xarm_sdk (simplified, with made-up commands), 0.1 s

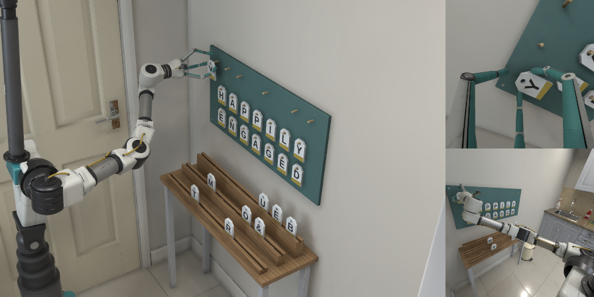R 899 192 576, 100 4 -2, -2 0 -100, 59, tips 0 -35 199, 32 17 199, -32 18 200. Base. Camera -220 -1792 1536, 44 73 -52, 86 -51 1
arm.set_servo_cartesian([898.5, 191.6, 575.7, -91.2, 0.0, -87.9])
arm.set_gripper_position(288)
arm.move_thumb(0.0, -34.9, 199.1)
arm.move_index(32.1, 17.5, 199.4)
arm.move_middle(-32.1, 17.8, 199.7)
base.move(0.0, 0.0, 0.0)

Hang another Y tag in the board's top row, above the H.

arm.set_servo_cartesian([903.0, 191.7, 577.5, -91.0, 0.1, -87.8])
arm.set_gripper_position(216)
arm.move_thumb(0.0, -35.1, 199.1)
arm.move_index(19.1, 15.5, 198.4)
arm.move_middle(-19.1, 15.8, 197.7)
base.move(-0.2, 0.1, 0.0)
